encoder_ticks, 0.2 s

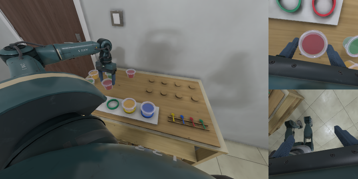R joints 156 63 -113 121 -47 107 -122, 282 -265 337, 0 0 -100, 0 -100 0, 110. L joints 72 96 -76 102 -84 96 29, 304 513 90, -17 -6 -98, -39 92 1, 76. Torso joints 350. Base. Head 45 43. Camera 88 59 463, 52 52 -68, 71 -71 0
3823,2770,759,3424,1515,3268,663,110,2872,3139,1185,3209,1089,3136,2380,76,350,0,0,2048,2561,2538

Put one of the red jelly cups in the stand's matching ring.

3816,2774,764,3430,1511,3266,666,110,2956,3238,1113,3331,1100,3144,2404,74,353,0,0,2048,2560,2538
